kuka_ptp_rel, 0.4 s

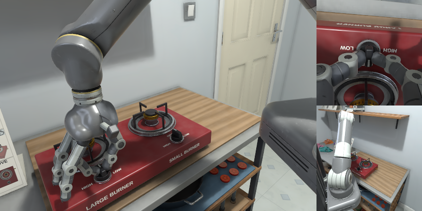R joints -63 38 24 98 -32 54 -42, 144 571 938, -3 4 -100, -53 84 5, 6, tips 0 -17 174, 30 94 176, 0 12 176, -30 95 177. Torso joints 780. Base. Camera -275 455 1289, 90 -8 -43, -12 -99 -6

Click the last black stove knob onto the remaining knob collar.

PTP_REL {A1 0.22, A2 -1.16, A3 0.39, A4 0.13, A5 0.16, A6 1.08, A7 -0.49}
GRIP(0.0)
